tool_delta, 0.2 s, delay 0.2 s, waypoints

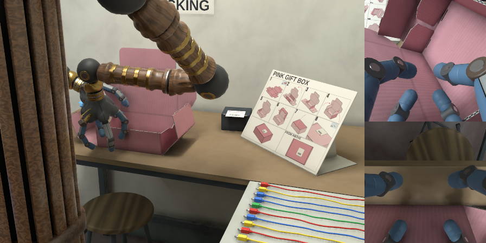R -284 565 1476, 10 97 24, -43 -18 89, 88, tips 0 -55 179, 55 0 179, 1 53 179, -54 0 179. L -250 498 1657, 87 45 -21, -37 31 -88, 40, tips 0 30 179, 30 0 179, 0 -30 179, -30 0 179. Base. Camera 626, 0 32 95, 100 1 0

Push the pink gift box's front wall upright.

R492508500500500500503t500499500i500500500m497504500r500500500 L495509501497505514499t500500500i500500501m500501500r482501503 B500500500
